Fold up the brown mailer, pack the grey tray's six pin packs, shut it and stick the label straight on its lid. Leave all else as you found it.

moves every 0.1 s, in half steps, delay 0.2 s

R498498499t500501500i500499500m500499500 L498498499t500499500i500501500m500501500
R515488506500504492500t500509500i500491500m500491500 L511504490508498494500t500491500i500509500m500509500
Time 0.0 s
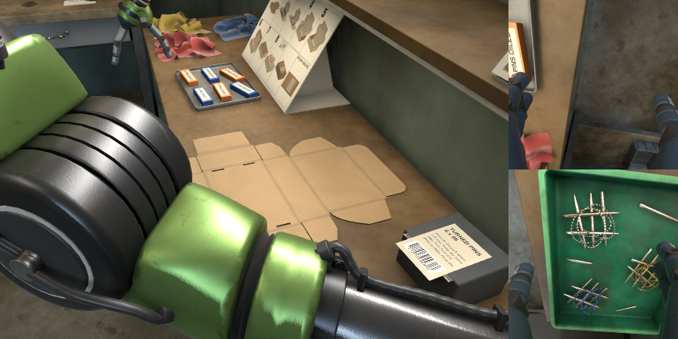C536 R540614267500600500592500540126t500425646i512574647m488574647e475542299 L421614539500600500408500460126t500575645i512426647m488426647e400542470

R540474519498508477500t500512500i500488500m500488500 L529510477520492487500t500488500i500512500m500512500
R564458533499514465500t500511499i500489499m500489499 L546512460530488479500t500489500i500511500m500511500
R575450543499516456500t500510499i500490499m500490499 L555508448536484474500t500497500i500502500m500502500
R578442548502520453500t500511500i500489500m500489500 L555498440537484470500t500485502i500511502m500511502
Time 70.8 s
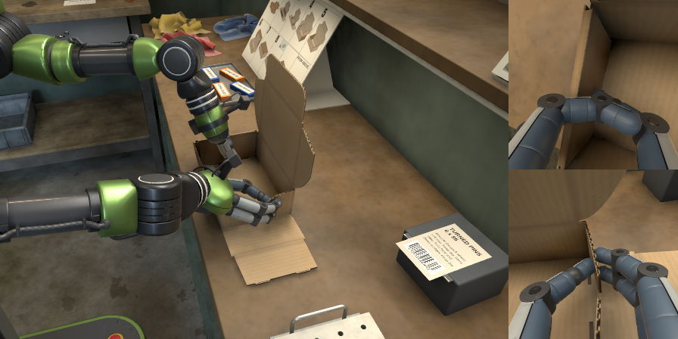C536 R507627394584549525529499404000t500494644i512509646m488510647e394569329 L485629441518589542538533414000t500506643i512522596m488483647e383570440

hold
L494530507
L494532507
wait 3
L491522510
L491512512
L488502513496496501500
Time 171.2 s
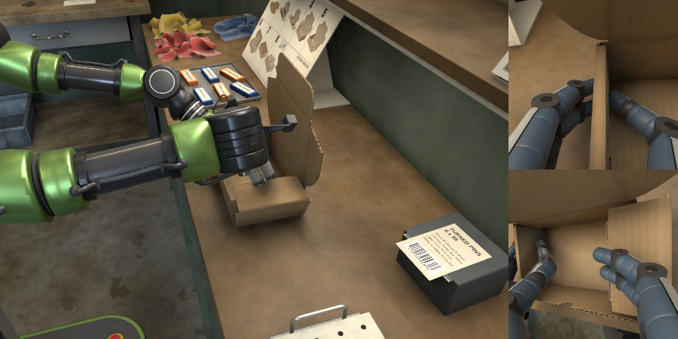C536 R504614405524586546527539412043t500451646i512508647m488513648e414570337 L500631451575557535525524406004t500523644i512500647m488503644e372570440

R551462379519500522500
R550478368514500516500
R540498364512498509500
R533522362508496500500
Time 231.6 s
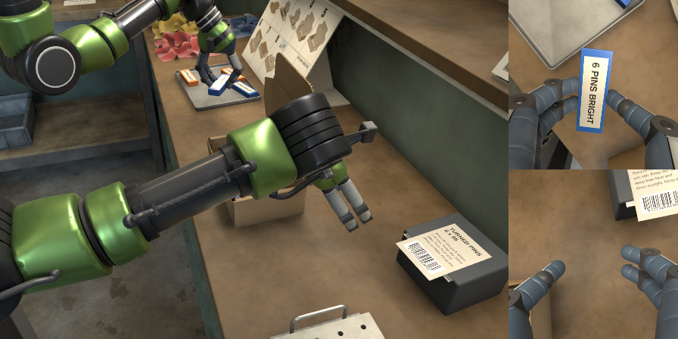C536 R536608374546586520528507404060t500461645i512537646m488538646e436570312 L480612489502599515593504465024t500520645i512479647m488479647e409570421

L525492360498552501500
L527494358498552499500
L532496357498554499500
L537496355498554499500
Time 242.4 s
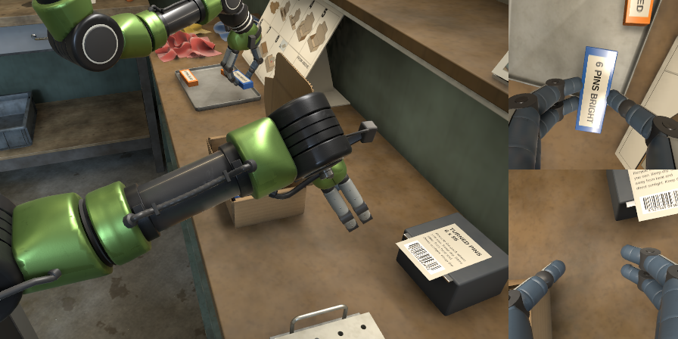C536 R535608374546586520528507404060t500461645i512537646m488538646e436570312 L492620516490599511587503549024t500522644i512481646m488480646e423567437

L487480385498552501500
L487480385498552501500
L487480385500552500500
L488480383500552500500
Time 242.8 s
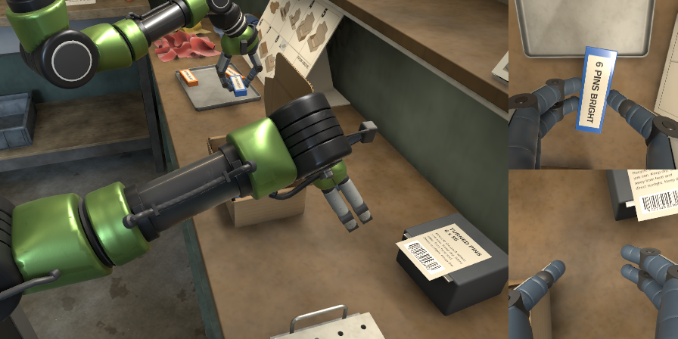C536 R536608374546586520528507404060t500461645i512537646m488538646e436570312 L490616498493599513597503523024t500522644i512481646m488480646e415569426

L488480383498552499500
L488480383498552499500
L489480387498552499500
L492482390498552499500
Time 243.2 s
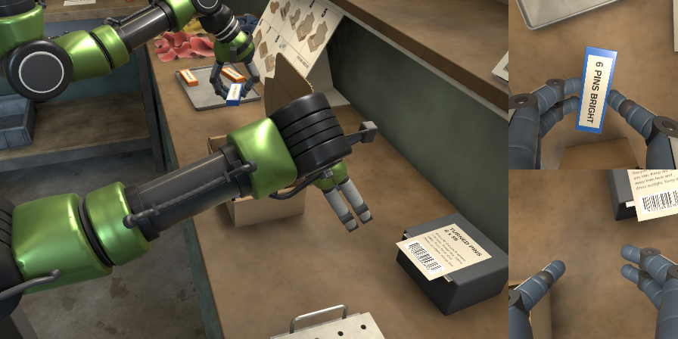C536 R536608374546586520528507404060t500461645i512537646m488538646e436570312 L489614480497599515600504495024t500522644i512481646m488480646e406570418

L496484400498552499500
L500488407498552499500
L506492415498552501500
L510494422499552502500
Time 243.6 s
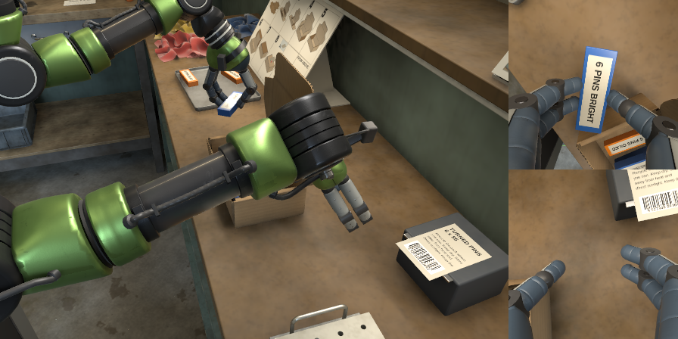C536 R536608374546586520528507404060t500461645i512537646m488538646e436570312 L487611463502599515594503467024t500522644i512481646m488480646e399570413

L513496429500552500500
L516498432498554499500
L515498436498552499500
L517498436498552499500
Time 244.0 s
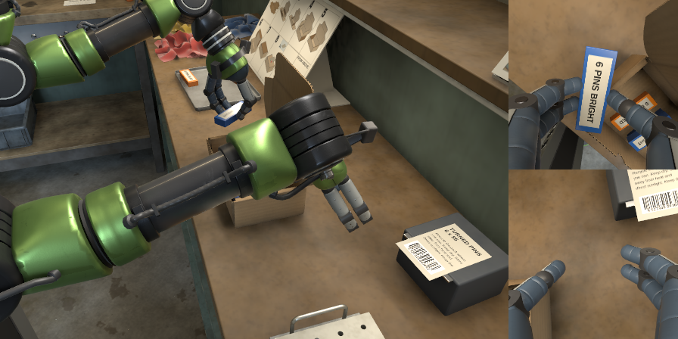C536 R536608374546586520528507404060t500461645i512537646m488538646e436570312 L489610450505599514581504442024t500522644i512481646m488480646e396569413

L516498438500552500500
L519498437500552500500
L519500437498552499500
L518502439498552499500
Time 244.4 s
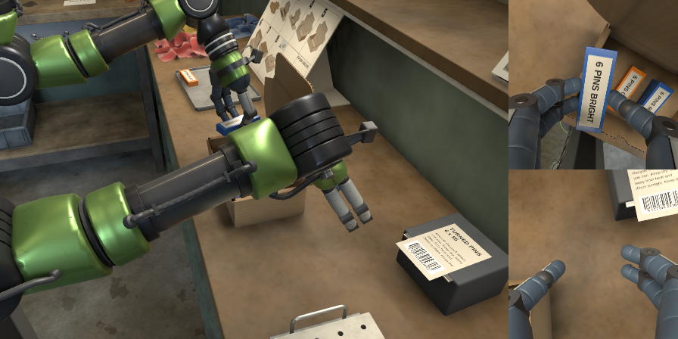C536 R536608374546586520528507404060t500461645i512537646m488538646e436570312 L492610440509599512561504421024t500522644i512481646m488480646e398570415

L515520444498548499500
L513540452500540500500
L509568467500526500500
L503584482
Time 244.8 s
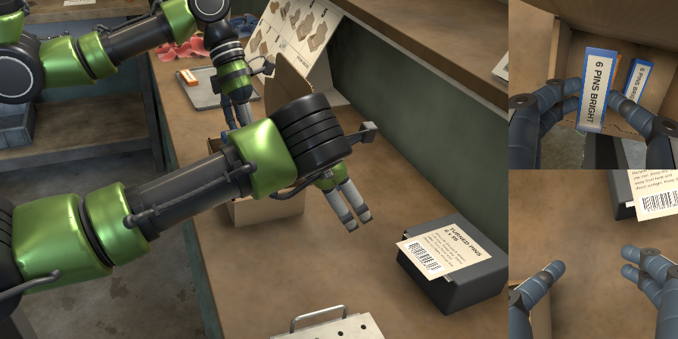C536 R536608374546586520528507404060t500461645i512537646m488538646e436570312 L495611430512599509537504407024t500522644i512481646m488480646e401570417

L500582494
L496568499
L498544499
hold
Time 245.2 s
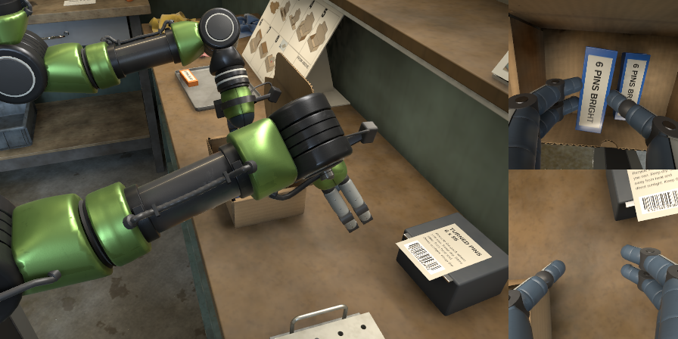C536 R536608374546586520528507404060t500461645i512537646m488538646e436570312 L497622426512599508526504404024t500522644i512481646m488480646e402570417

hold
hold
hold
hold
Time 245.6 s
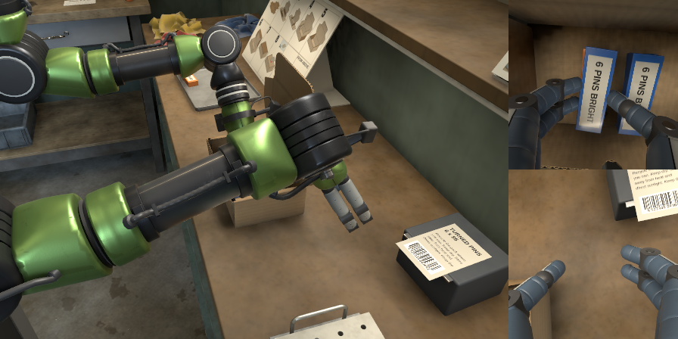C536 R536608374546586520528507404060t500461645i512537646m488538646e436570312 L497628426513599507526504404024t500522644i512481646m488480646e401570417

hold
L496500499
hold
hold
L498500499
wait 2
Lt500490497i500509497m500508498
Lt500501500i500501500m500501500
Lt500502500i500499500m500499500
Lt500503500i500498500m500498500
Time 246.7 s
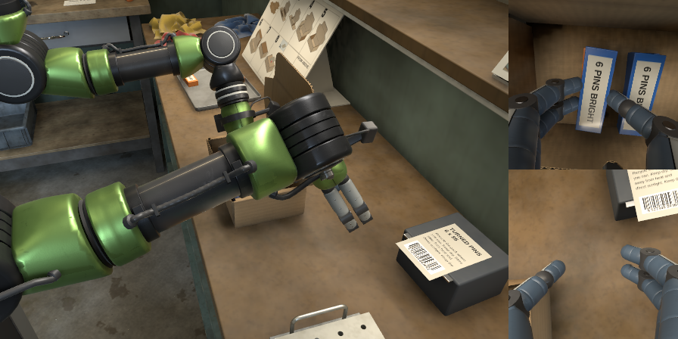C536 R536608374546586520528507404060t500461645i512537646m488538646e436570312 L496628426513599507526504404024t500522645i512481647m488480646e401570417

Lt500503500i500497500m500497500
Lt500502500
Lt500502500
hold
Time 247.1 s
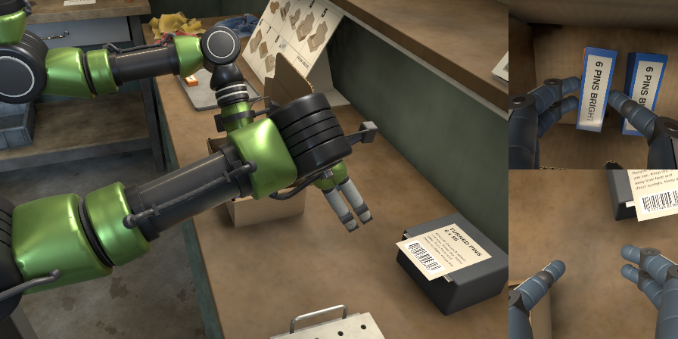C536 R536608374546586520528507404060t500461645i512537646m488538646e436570312 L496628426513599507526504404030t500525645i512478647m488477647e401570417

L496478499
L491436495
L484406504500496500500i500497499
L478396521500486500500i500497500m500499500
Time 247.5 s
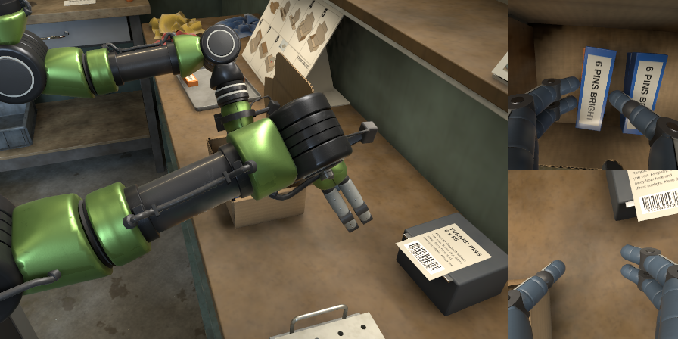C536 R536608374546586520528507404060t500461645i512537646m488538646e436570312 L496627426513599507526504404033t500526645i512477647m488475647e401570417

L474416545500472500500t500500501i500498500
L474446568500462500500m500499500
L475474585500454500500t500501501
L475490593499450502500
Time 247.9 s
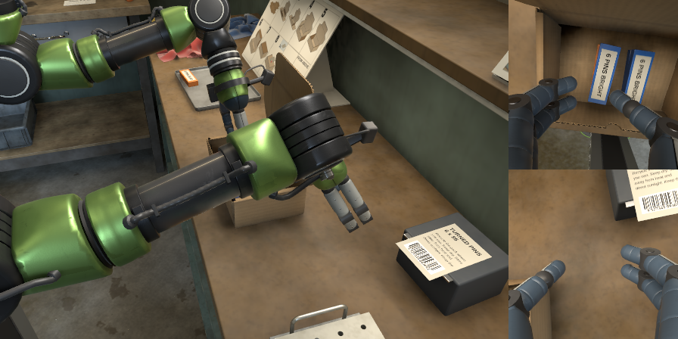C536 R536607374546586520528508404060t500461645i512537646m488538646e436570312 L493612430512599508534504406035t500526645i512474647m488475647e399570416

L474496597500448500500
L476496599502448501500
L477496603502448501500
L481498611502448501500
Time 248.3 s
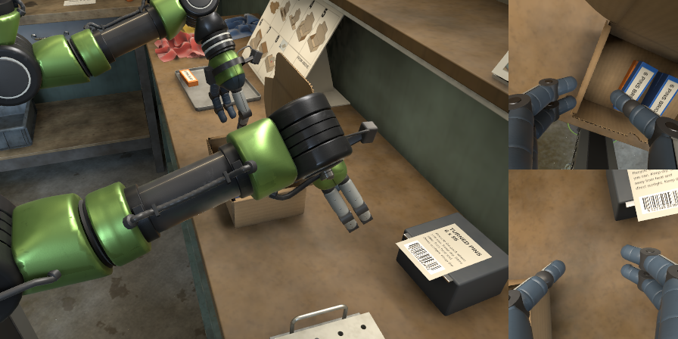C536 R536608374546586520528508404060t500461645i512537646m488538646e436570312 L490610445509599510558503419035t500527646i512474647m488474647e398570414

L486500623502448501500
L492500632502446501500
L495500642502446501500
L496500646502448501500
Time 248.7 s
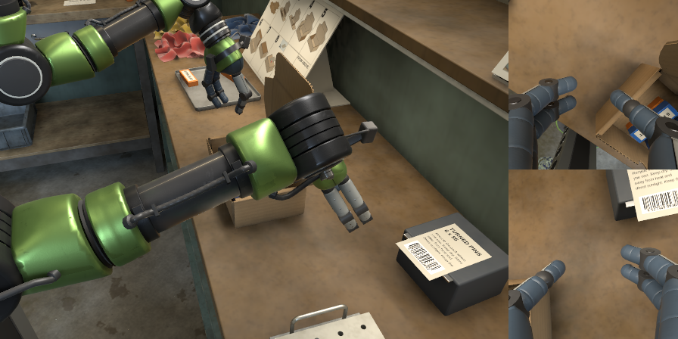C536 R536607374546586520528508404060t500461645i512537646m488538646e436570312 L487610462506599513579503438036t500527646i512474647m488474647e401570414

L498502648502448501500
L497502650502448501500
L497502650502448499500
L497500650502448499500
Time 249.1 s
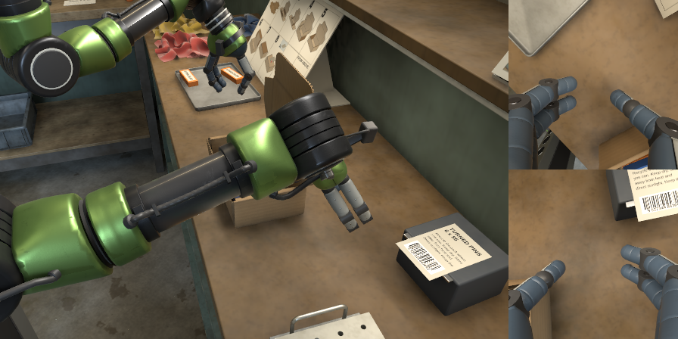C536 R536608374546586520528508404060t500461645i512537646m488538646e436570312 L486611486502599514593504463036t500527646i512474647m488474647e409570421

L497500650502448501500
L499500651502448501500
L499500651502448501500
L500500649502448501500
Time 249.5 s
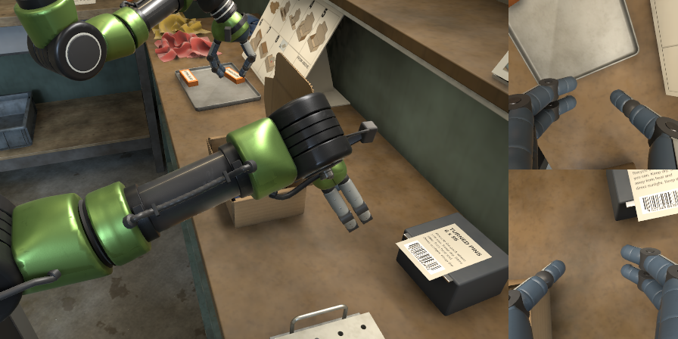C536 R536607374546586520528507404060t500461645i512537646m488538646e436570312 L486611510498599513600504491036t500527646i512474647m488474647e418568433

L499502643502448499500
L497506634502448499500
L496516615502448499500
L497526590502448501500
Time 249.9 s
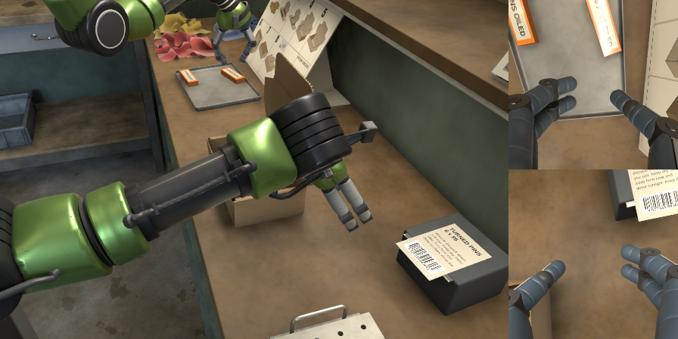C536 R536608374546586520528507404060t500461645i512537646m488538646e436570312 L486612533494599512598504519036t500527646i512474647m488474647e425563448

L495538565502448501500
L494546546502448501500
L494542530502456501500
L496528515
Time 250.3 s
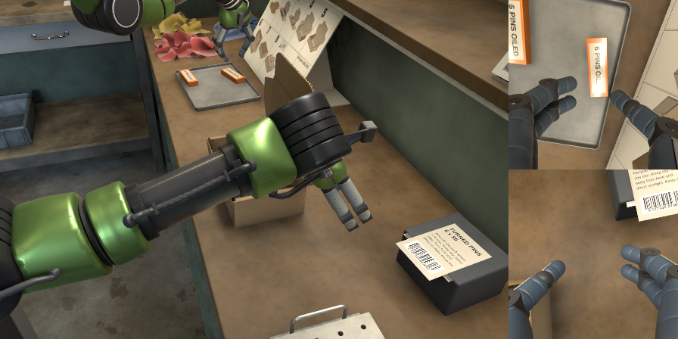C536 R535607374546586520528507404060t500461645i512537646m488538646e436570312 L485617548490599510588504546036t500527646i512474647m488474647e430557459

hold
L500502500502496499500
hold
hold
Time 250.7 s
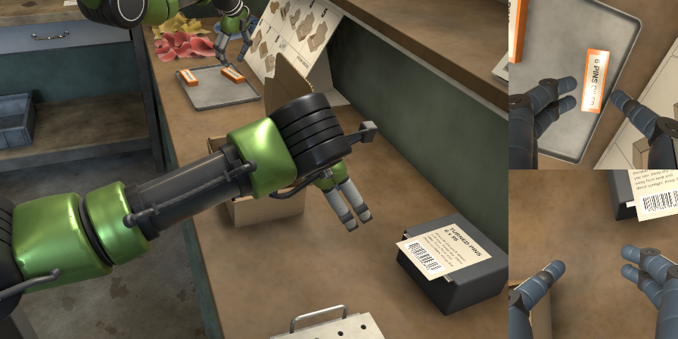C536 R536608374546586520528507404060t500461645i512537646m488538646e436570312 L485621551489599508580504560036t500527646i512474647m488474647e432555462

hold
L499498498
hold
L497498495
hold
L499496496
hold
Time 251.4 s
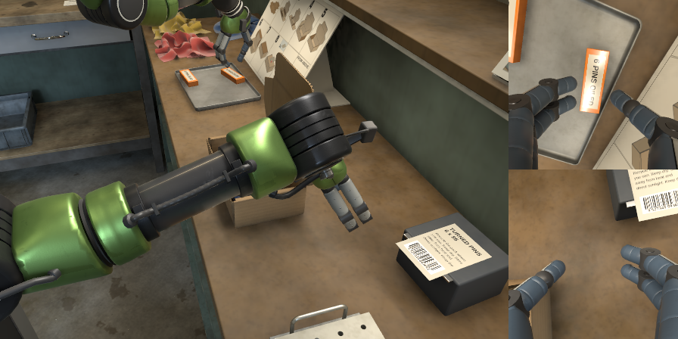C536 R536608374546586520528507404060t500461645i512537646m488538646e436570312 L485621551489599509580503560036t500527646i512474647m488474647e432555462

hold
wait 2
L502524501500504500500
L506546502500506500500
L502554499500506500500
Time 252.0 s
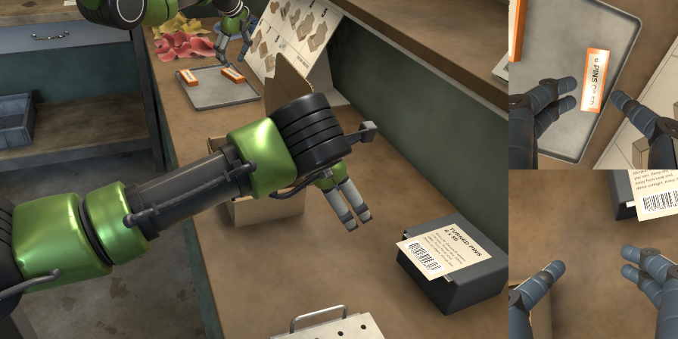C536 R536608374546586520528507404060t500461645i512537646m488538646e436570312 L485621551489599509580503560036t500527646i512474647m488474647e432556461

L495546495
L490534491
L486524490
L487516488
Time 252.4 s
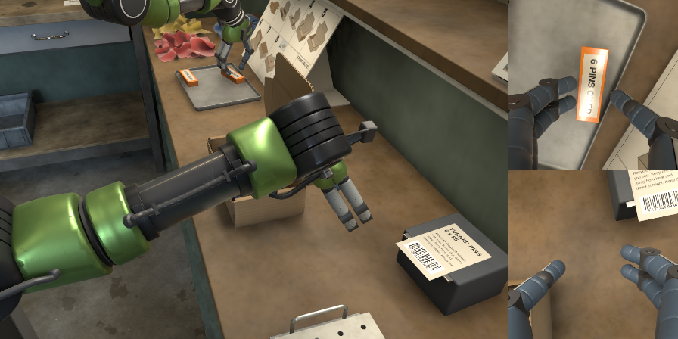C536 R536608374546586520528507404060t500461645i512537646m488538646e436570312 L485629551489599509582504558036t500527646i512474647m488474647e433554463

Lt500499500
hold
Lt500496500
hold
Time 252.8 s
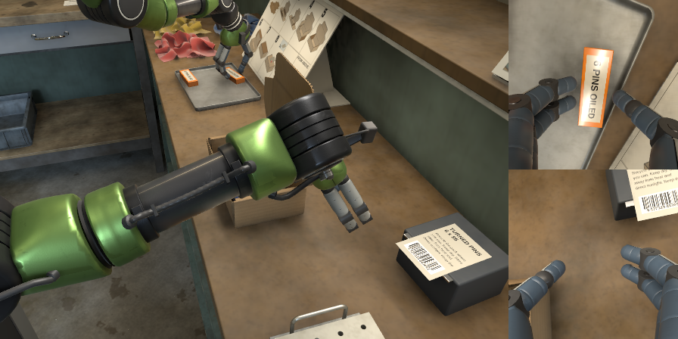C536 R535607374546586520528508404060t500461645i512537646m488538646e436570312 L484630551491599511582501557038t500530646i512474647m488474647e432555462

Lt500495500
L492512492
L488508491t500494500
L487500488
L485490488t500493499
L488478491
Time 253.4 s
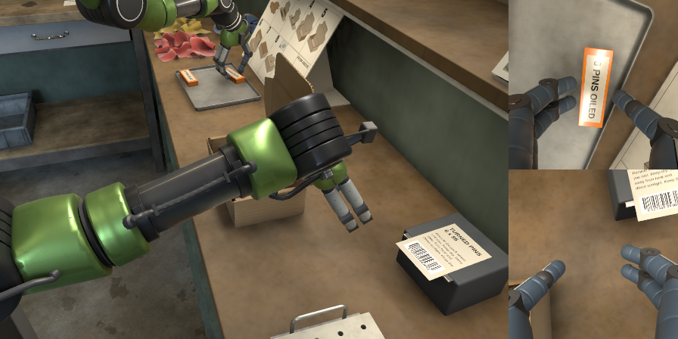C536 R536608374546586520528508404060t500461645i512537646m488538646e436570312 L484630551491599511582501557038t500530646i512474647m488474647e432555462

L497460497t500492498
L507446504499500502500t500500499
L509454505t500503500
Lt500504501
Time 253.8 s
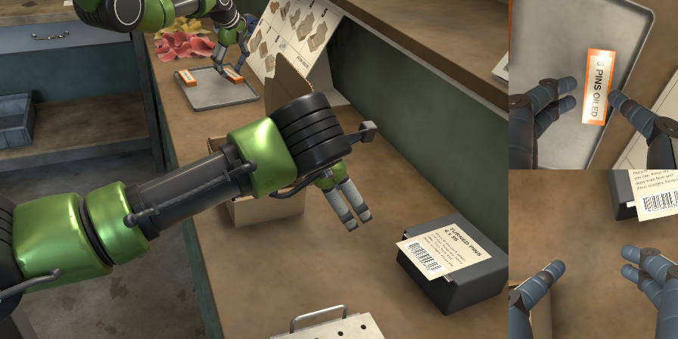C536 R535607374546586520528507404060t500461645i512537646m488538646e436570312 L483628550490599510582503557032t500523645i512474647m488474647e431557460

hold
L501494498
hold
hold
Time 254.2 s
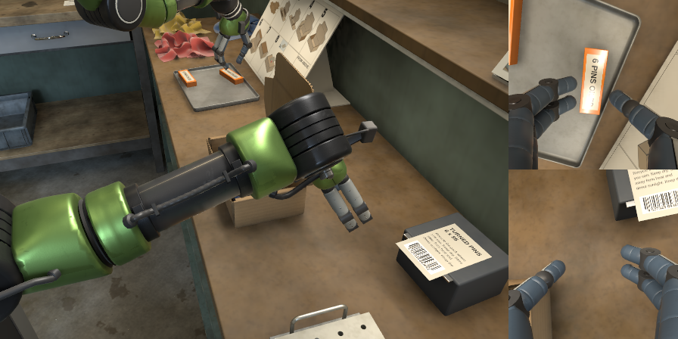C536 R536608374546586520528507404060t500461645i512537646m488538646e436570312 L484623550489599510582503557035t500526645i512474647m488474647e432556461

L499496498
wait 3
L502520501
L502540501
L499548498
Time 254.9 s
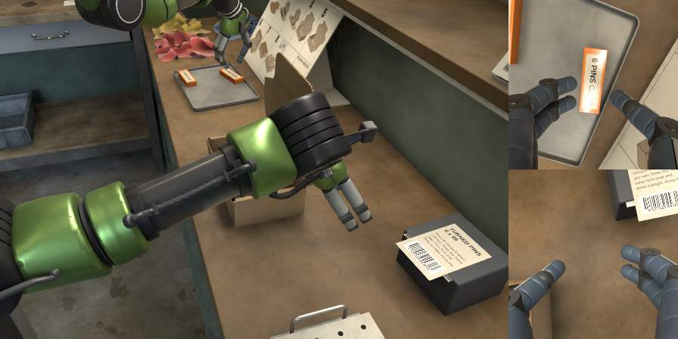C536 R536607374546586520528507404060t500461645i512537646m488538646e436570312 L484622550489599509582503557035t500527646i512474647m488474647e432556461

L493540494
L489530489
L485522488
L489514489
